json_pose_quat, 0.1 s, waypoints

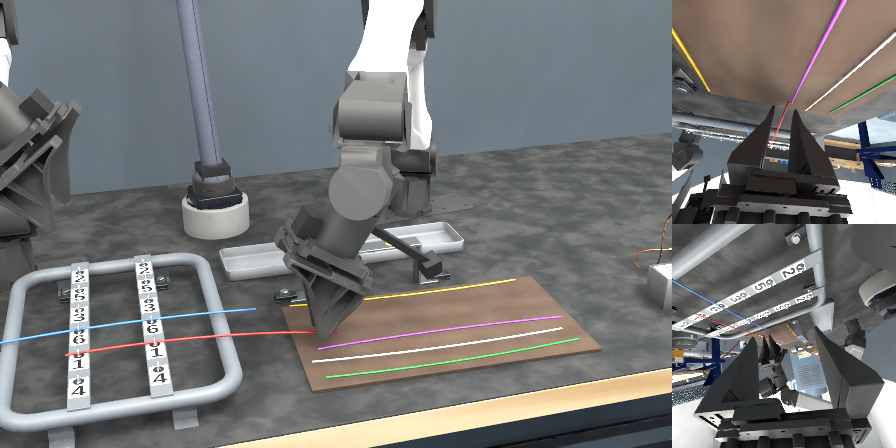R 198 -241 993, 16 61 -78, -94 34 7, 75. L 399 22 881, -8 -54 -84, 99 -12 -1, 24. Camera 1214 -282 1377, -86 34 -39, 37 93 -2
{"right": {"position": [0.198, -0.241, 0.993], "rotation": [0.253, -0.533, 0.777, 0.219], "gripper": 0.075}, "left": {"position": [0.399, 0.022, 0.881], "rotation": [0.183, 0.718, 0.636, -0.216], "gripper": 0.024}}

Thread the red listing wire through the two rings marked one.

{"right": {"position": [0.198, -0.241, 0.992], "rotation": [0.252, -0.533, 0.777, 0.219]}, "left": {"rotation": [0.183, 0.718, 0.636, -0.217], "gripper": 0.019}}
